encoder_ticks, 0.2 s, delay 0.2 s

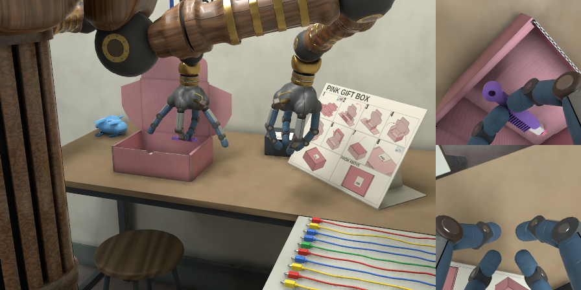R joints 64 104 -107 117 104 -61 -1, 591 -296 167, -1 18 -98, 68 72 12, 31, tips 0 -26 179, 25 0 179, 0 25 178, -26 0 178. L joints 33 91 -103 115 85 -82 103, 568 75 115, -2 7 -100, -94 -34 0, 5, tips 0 12 163, 130 0 170, 0 -13 163, -130 0 170. Torso joints 318. Base. Camera -573 -1030 626, 72 62 -32, 65 -76 -1
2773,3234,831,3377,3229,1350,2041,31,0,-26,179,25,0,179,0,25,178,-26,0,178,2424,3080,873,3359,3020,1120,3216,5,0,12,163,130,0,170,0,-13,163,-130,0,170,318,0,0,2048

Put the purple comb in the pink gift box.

2772,3234,831,3377,3229,1350,2040,32,0,-25,179,26,0,178,0,25,179,-26,0,179,2437,3038,831,3337,2966,1142,3196,0,0,10,161,130,0,170,1,-10,161,-130,0,170,318,0,0,2048
